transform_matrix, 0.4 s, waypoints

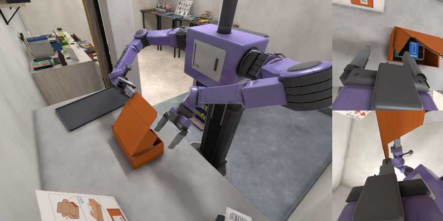R 471 -110 1030, -1 100 -2, -74 -2 -67, 2. L 452 140 955, 67 -4 -74, 2 -100 7, 94. Base. Camera 694 529 1465, -42 -66 -63, -84 54 0
right matrix: 0.668 -0.744 -0.010 0.471 -0.007 -0.020 1.000 -0.110 -0.744 -0.668 -0.019 1.030; gripper: 0.002
left matrix: 0.738 0.022 0.675 0.452 0.065 -0.997 -0.039 0.140 0.672 0.073 -0.737 0.955; gripper: 0.094
base: 0.000 0.000 0.000

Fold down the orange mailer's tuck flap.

right matrix: 0.667 -0.745 -0.014 0.471 -0.010 -0.029 1.000 -0.108 -0.745 -0.666 -0.027 1.030; gripper: 0.000
left matrix: 0.896 -0.030 0.443 0.509 0.036 -0.990 -0.138 0.178 0.442 0.140 -0.886 0.928
base: 0.000 0.000 -0.001
